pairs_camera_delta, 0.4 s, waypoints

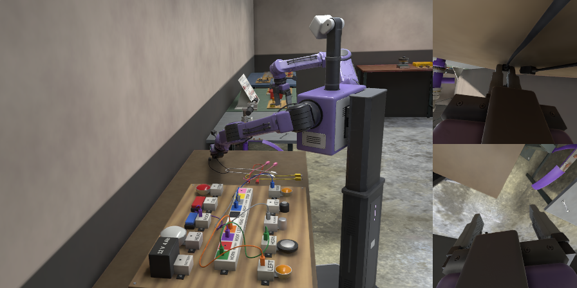R 372 -218 2274, 19 91 36, -47 -24 85, 94. L -7 64 2300, -20 38 90, -95 13 -27, 12. Base. Camera 749, -4 -96 -29

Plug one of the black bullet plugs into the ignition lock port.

R: position x=+0 y=+0 z=+0 | L: position x=-5 y=-72 z=-24 rotation rx=+6.2 ry=+0.5 rz=-2.5 grip=-12 | base forward=+0 left=+0 turn_left=+0.0
